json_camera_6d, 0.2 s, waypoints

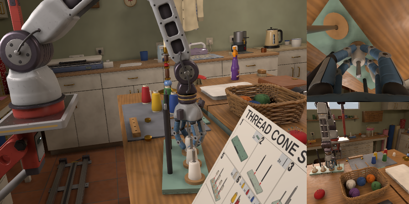R 123 142 962, 8 96 27, 75 12 -65, 7, tips 19 -10 146, 18 13 146, -18 14 146, -18 -11 146. Base. Camera 458, -8 -96 -27
{"arm": {"position": [0.123, 0.142, 0.962], "rotation": [0.659, -0.257, 0.707, 0.747, 0.120, -0.653], "gripper": 0.007, "thumb": [0.019, -0.010, 0.146], "index": [0.018, 0.013, 0.146], "middle": [-0.018, 0.014, 0.146], "ring": [-0.018, -0.011, 0.146]}, "base": [0.000, 0.000, 0.000]}

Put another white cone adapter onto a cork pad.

{"arm": {"position": [0.123, 0.143, 0.963], "rotation": [0.659, -0.258, 0.707, 0.748, 0.119, -0.653], "gripper": 0.000, "thumb": [0.018, -0.002, 0.142], "index": [0.019, 0.001, 0.141], "middle": [-0.017, 0.000, 0.141], "ring": [-0.017, 0.001, 0.141]}, "base": [0.000, 0.000, 0.000]}
